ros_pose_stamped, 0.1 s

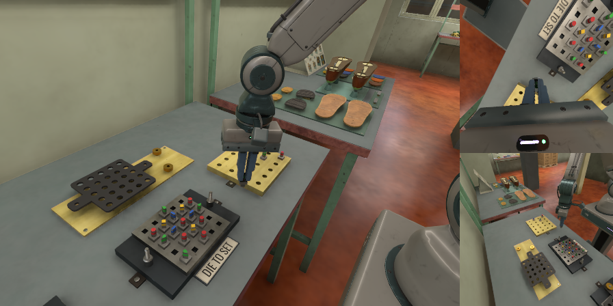R 430 -23 107, 1 0 -100, 72 70 0, 6. Base. Camera 208 360 448, 48 -69 -55, -78 -62 9
pose: {position: {x: 0.4301, y: -0.0231, z: 0.1070}, orientation: {x: 0.388, y: 0.922, z: 0.000, w: 0.004}}
gripper: {position: 0.0059}
base: {forward: 0.0000, left: 0.0000, turn_left: 0.000}

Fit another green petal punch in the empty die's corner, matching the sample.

pose: {position: {x: 0.4271, y: 0.0055, z: 0.1070}, orientation: {x: 0.195, y: 0.981, z: 0.000, w: 0.004}}
gripper: {position: 0.0000}
base: {forward: -0.0001, left: 0.0000, turn_left: 0.000}
